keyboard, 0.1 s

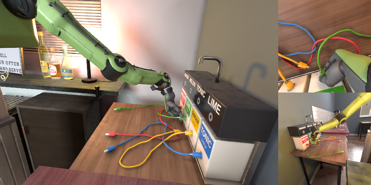R 224 341 617, 56 29 -78, 2 93 35, 3, tips 18 35 124, 16 61 125, 7 45 62, -10 43 56. Base. Camera 393, 2 34 94, 100 -5 0

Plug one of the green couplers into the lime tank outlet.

> d1 r1 x3 thumb 1 0 0
